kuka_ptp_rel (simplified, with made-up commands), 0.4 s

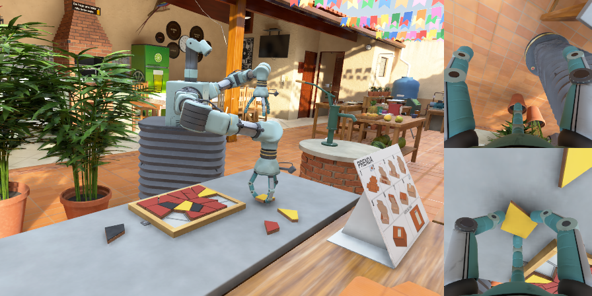R joints 87 79 -99 108 -123 94 -46, 395 -462 26, 0 0 -100, -67 -74 0, 46, tips 0 -31 147, 27 16 146, -27 15 146. L joints 118 58 -94 119 -111 124 -55, 391 279 253, 0 0 -100, 26 -97 0, 142, tips 0 82 147, 71 -41 147, -71 -41 147. Torso joints 307. Base. Camera 287 -1550 454, -5 97 -23, 100 7 6

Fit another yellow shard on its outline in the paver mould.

R: PTP_REL {A1 1.91, A2 3.44, A3 3.36, A4 3.09, A5 -2.65, A6 8.11, A7 21.95}
R: GRIP(31.5)
